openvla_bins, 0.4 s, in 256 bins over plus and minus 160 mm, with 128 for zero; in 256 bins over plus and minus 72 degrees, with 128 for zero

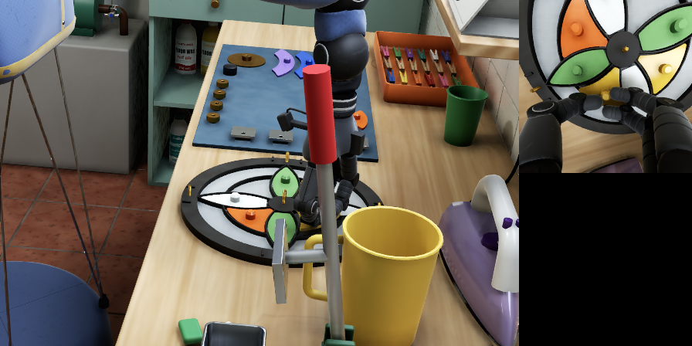R 95 67 1310, -7 89 46, 50 -37 79, 4, tips 0 -16 158, 15 15 160, -15 6 157. Base. Camera 1522, 7 -89 -46

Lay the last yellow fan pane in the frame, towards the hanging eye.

128 133 131 128 127 128 0 128 128 128 128 128 128 128 128 128 128 128 128
